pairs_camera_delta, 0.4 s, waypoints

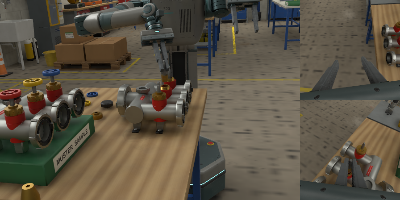R 55 -125 1263, 20 90 -38, -97 13 -19, 11. L 402 -293 1364, 3 95 -32, -100 5 5, 70. Base. Camera 513, -6 -94 -33

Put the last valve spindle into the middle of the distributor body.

R: position x=-1 y=+6 z=+3 grip=-11 | L: position x=+0 y=+0 z=+0 | base forward=+0 left=+0 turn_left=+0.0
